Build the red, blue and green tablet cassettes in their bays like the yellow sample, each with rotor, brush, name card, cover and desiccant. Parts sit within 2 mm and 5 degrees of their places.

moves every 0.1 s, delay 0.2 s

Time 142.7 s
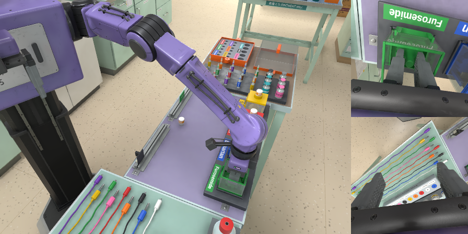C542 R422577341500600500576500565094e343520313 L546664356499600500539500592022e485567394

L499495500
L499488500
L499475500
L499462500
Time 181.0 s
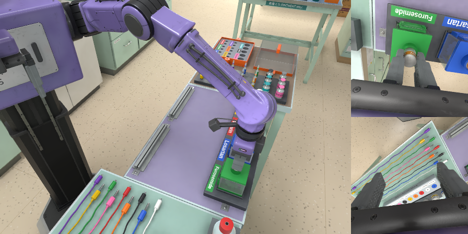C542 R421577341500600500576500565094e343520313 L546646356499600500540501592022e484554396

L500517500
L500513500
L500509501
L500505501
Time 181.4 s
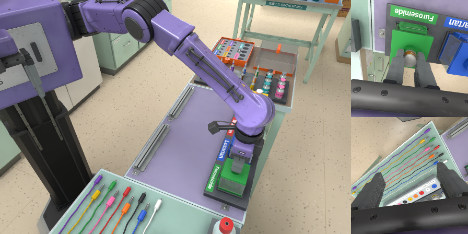C542 R421576342500600500576500565094e343520313 L546648356499600500540500591022e484555395

L500502501
L500501500
L500500500
hold
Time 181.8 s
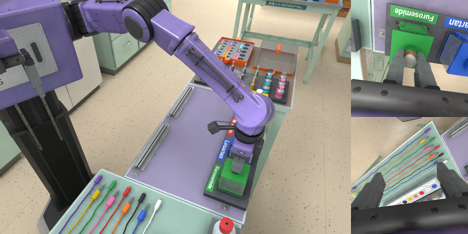C542 R421577341500600500576500565094e343520313 L546648356499600500540500592022e484554396

hold
hold
L500501500500500500511
hold
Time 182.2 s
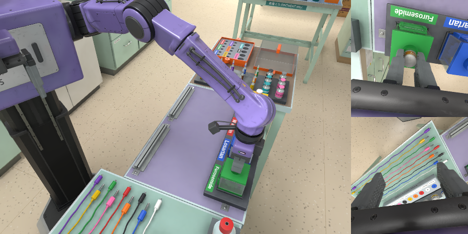C542 R422577341500600500576500565094e343520313 L546648356499600500540500592022e484554396

hold
hold
L500495500
L500488500
L499474501500500500537
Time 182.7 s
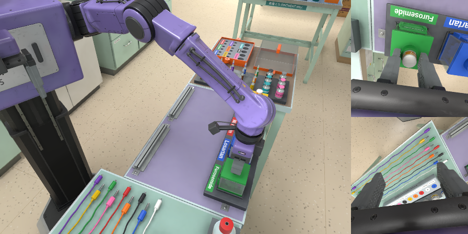C542 R422577341500600500576500565094e343520313 L546648356499600500540500592033e484554396

L496458502
L486448506e482456503
L471445512
L458450518
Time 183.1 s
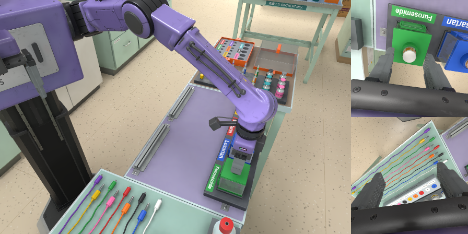C542 R422577341500600500576500565094e343520313 L546641357499600500540500592070e482547397

L449456522
L451465523
L459475519
L472484514
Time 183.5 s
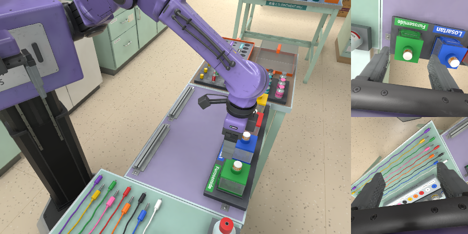C542 R422577341500600500576500565094e343520313 L535626361499600500540501591070e470529399

L484492508
hold
hold
hold
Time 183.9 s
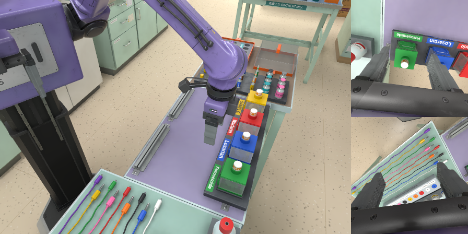C542 R422577341500600500576500565094e343520313 L526621365499600500540500592070e464522401

hold
hold
hold
hold
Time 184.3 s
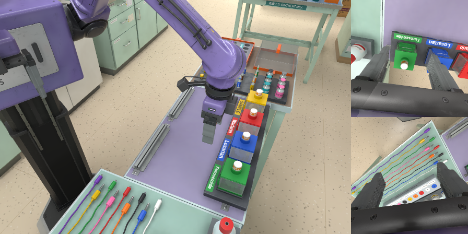C542 R422577341500600500576500565094e343520313 L526621366499600500540500592070e464522401

hold
hold
hold
hold
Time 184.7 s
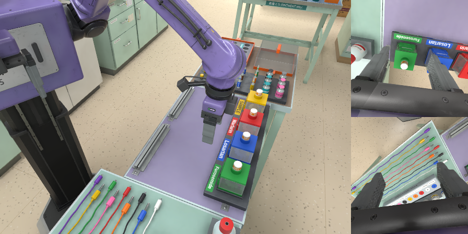C542 R422577341500600500576500565094e343520313 L526621366498600500540500592070e464522401

done
